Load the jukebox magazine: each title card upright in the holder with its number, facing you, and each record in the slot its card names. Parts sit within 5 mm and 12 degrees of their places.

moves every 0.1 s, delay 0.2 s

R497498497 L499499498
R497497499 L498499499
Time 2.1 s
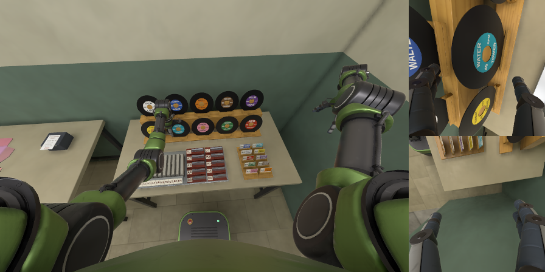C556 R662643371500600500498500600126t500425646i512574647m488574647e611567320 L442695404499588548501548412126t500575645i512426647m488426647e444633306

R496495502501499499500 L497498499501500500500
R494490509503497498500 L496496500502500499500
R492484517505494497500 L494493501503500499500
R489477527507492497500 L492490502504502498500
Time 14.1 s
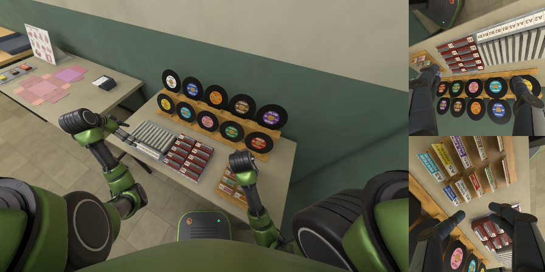C556 R544676320488599511428499431034t500474646i512526647m488526647e562655226 L409641348542589517442512581126t500575645i512426647m488426647e427651273

R521515499496494502500t500504499i500497499m500497499
R522515499496493502500t500503500i500497500m500497500
R521516499496493502500t500502500i500498500m500498500
R522516500495493501500t500505498i500496499m500496499
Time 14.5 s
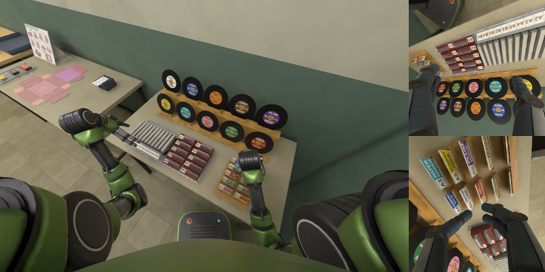C556 R550681320485599504433493426017t500483645i512517646m488517646e559655224 L409641348542589517442512581126t500575645i512426647m488426647e427651273

R522516500495494501500t500501500i500499500m500499500
R522516500495494501500t500503499i500498499m500498499
R521516500495494502500t500499501i500499501m500499501
R521516499495493502500t500501500i500499500m500499500
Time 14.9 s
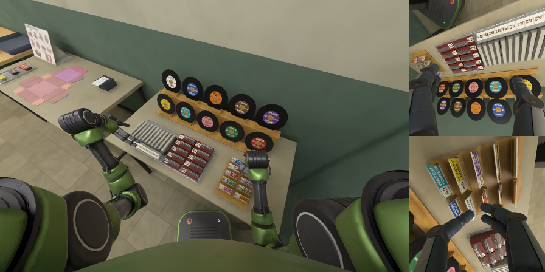C556 R558687320483599497440487421012t500486645i512515646m488515646e556655225 L409641348542589517442512581126t500575645i512426647m488426647e427651273

R521516499495493502500t500498501i500501501m500501501
R520516499496493502500i500500501m500500501
R518515499496494501500i500500501m500500501
R516515499497496501500i500499500m500499500
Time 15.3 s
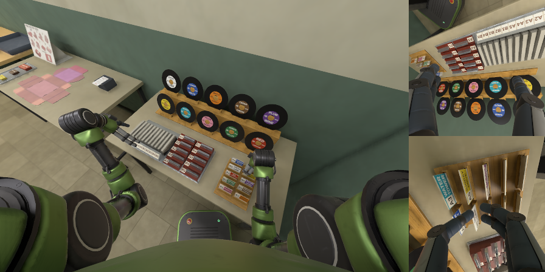C556 R564692320482598490446482418011t500486645i512514647m488514647e554656227 L409641348542589517442512581126t500575645i512426647m488426647e427651273

R514513498497496501500
R512513498498497501500i500500499m500500499
R511512498498497501500
R509512498498497501500
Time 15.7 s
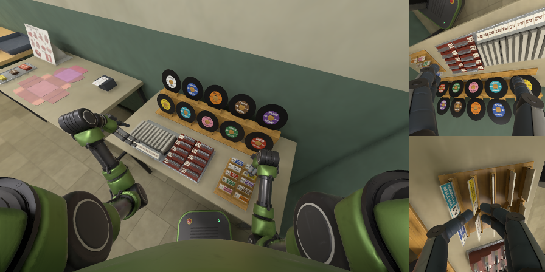C556 R569697319481597485451477416012t500485646i512514647m488514647e553656230 L409641348542589517442512581126t500575645i512426647m488426647e427651273

R506510497
R504509497
R501508496
R500507496
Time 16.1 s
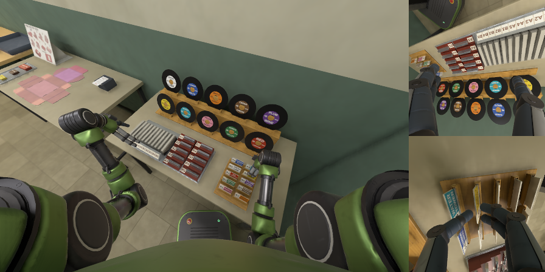C556 R572701319480596482454475415012t500485646i512514646m488514646e552657232 L409641348542589517442512581126t500575645i512426647m488426647e427651273

R500506496
R500506497
R500505498
R500505498
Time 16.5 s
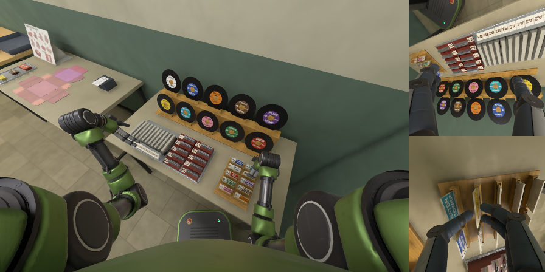C556 R572704318480596482454475415012t500485646i512514646m488514646e552656230 L409641348542589517442512581126t500575645i512426647m488426647e427651273

R500504498
R500504497
hold
hold
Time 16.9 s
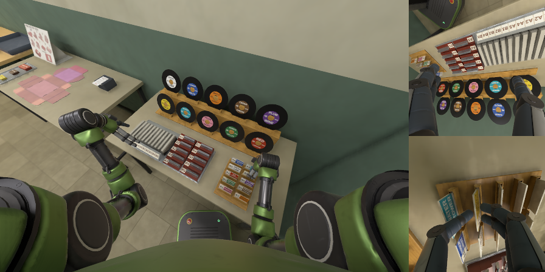C556 R571705317480596482454475415012t500485646i512514646m488514646e552656229 L409641348542589517442512581126t500575645i512426647m488426647e427651273

R500500499
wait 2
Rt500505500i500496500m500496500
R500500500
Rt500505500i500496500m500496500
Rt500505500i500495500m500495500
